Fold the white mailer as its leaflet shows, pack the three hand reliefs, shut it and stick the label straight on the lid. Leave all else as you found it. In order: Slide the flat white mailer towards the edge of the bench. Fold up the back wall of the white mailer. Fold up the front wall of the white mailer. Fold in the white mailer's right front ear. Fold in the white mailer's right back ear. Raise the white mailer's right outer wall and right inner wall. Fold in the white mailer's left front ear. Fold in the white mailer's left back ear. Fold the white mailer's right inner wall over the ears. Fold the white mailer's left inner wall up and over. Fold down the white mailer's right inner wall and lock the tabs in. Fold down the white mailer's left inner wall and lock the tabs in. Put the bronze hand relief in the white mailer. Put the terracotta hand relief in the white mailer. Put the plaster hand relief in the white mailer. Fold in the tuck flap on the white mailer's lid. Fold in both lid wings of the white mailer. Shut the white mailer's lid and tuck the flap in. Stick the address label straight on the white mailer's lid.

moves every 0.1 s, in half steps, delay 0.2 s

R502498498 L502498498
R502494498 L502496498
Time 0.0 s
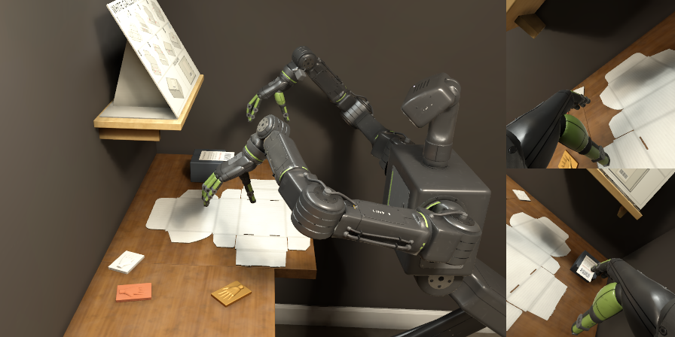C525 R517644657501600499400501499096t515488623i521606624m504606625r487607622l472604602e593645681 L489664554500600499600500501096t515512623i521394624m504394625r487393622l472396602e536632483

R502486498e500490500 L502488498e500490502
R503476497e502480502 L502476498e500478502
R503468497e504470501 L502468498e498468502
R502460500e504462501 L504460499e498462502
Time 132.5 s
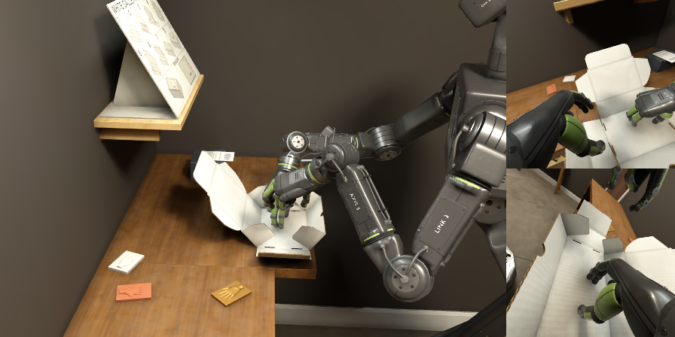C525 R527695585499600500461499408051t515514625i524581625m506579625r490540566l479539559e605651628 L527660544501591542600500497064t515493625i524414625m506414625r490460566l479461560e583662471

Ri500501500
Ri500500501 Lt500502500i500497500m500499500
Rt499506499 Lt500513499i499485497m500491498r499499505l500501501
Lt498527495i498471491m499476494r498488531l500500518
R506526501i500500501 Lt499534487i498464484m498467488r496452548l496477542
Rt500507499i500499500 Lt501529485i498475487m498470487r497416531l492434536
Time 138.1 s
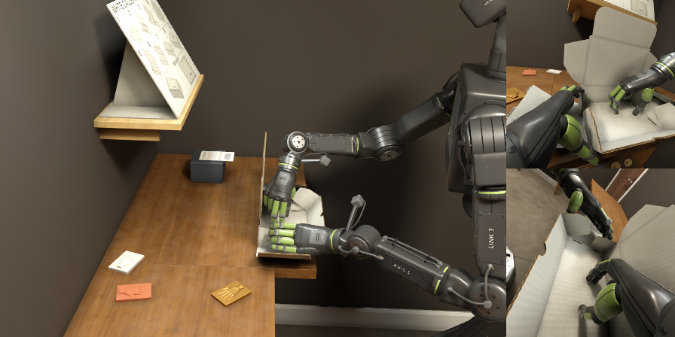C525 R528695586498600499462499408049t514515624i524577625m506579625r490540566l479539559e606651628 L538690554485563576598520502096t498506621i523370607m504370608r488370605l469375583e629672472

Ri500503500 L499500504496492472500t502502500e474502501
Rt503505500i500503500 L498500500498494472500t501499500
Ri500504500 L498504498499496476500t501498501e473502500
Rt503504499 Li490507503
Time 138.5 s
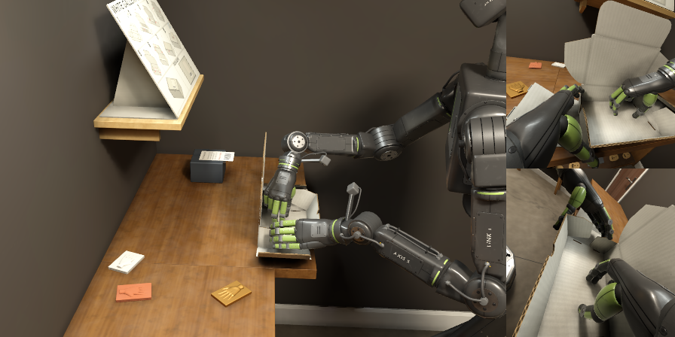C525 R528695586498600500462499408049t515516625i524578626m507580626r490540566l479539559e606651628 L539687555489566574599507509096t497509620i523369606m504370608r488370605l469375583e625672474

L498514498
Rm499500499
Ri500504500 Lt499501500
Lt492497499
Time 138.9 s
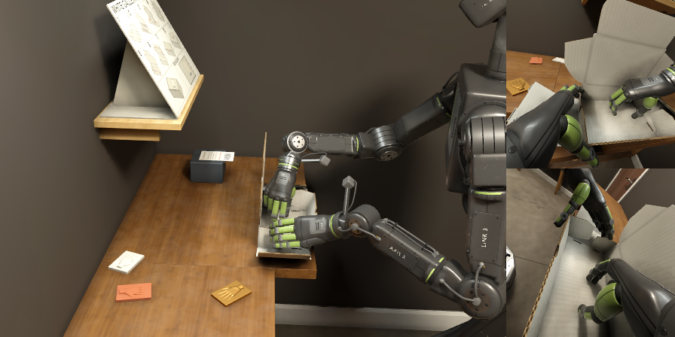C525 R528695586498600499462499408049t515515624i524578625m507579625r490540566l479539559e606651628 L539686555491566574600503509096t497508621i523370606m504370608r488370605l469375583e624673473

hold
Lt494498499
Rt503504501m500500501
hold
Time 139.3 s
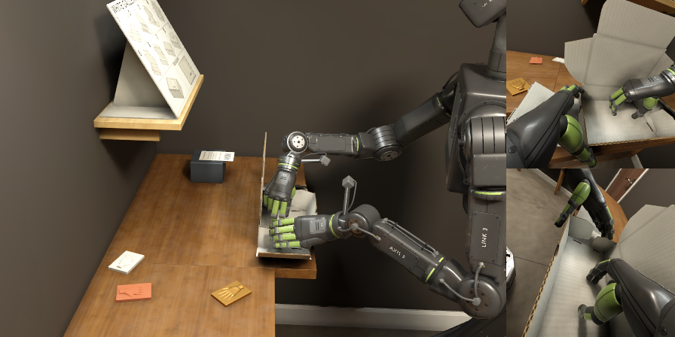C525 R528695586498600499462499408049t515515624i524579625m506579625r490540566l479539559e606651628 L539686555491566574600503510096t490505620i523370606m504370608r488370605l469375583e624673473

Rt503503501
hold
Rm501500500
hold
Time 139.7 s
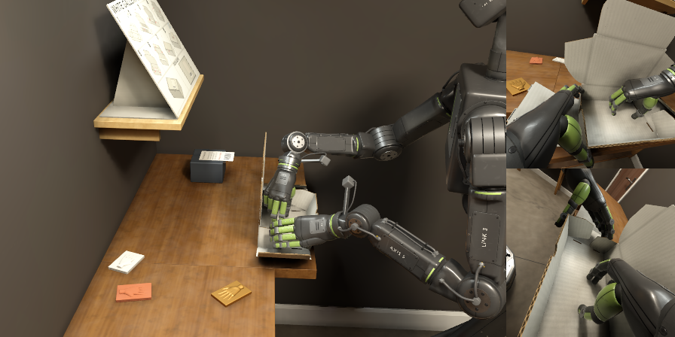C525 R528695586498600500462499408050t515515624i524580625m506579625r490540566l479539559e605651628 L539686555491566574600503510096t488505619i523370606m504370608r488370605l469375583e624673473

hold
Rm500501500 L497524497500500500500
Ri500501501 L497530497500500510500
L498528498
L498520498499498494500
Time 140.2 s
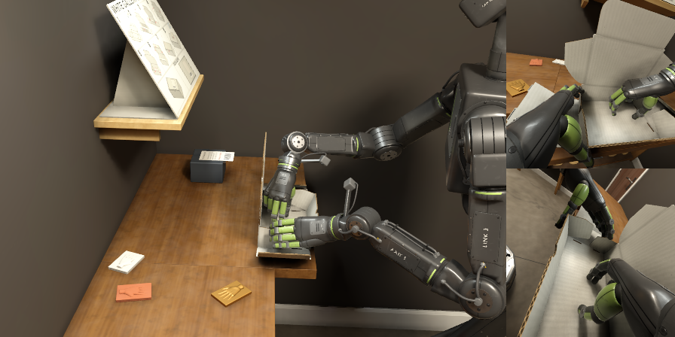C525 R528695585498600500462499408051t515515625i524580625m507579625r490540566l479539559e605651628 L538687555487565575599510509096t488505619i523370606m504370608r488370605l469375583e626672473

Rt504503500
hold
Ri500501500 Lt512498503
Lt513498503
Lt510499502
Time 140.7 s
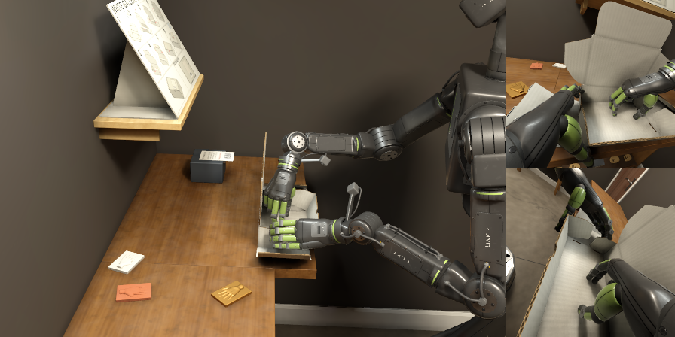C525 R527695585498600499462498408051t515514624i524580626m506580625r490540566l479539559e606651628 L538688555485565574599512509096t489505620i523370606m504370608r488370605l469375583e627672473

Lt501505499
Lt497505499
Ri500501499 Lt500504499
Lt505502501
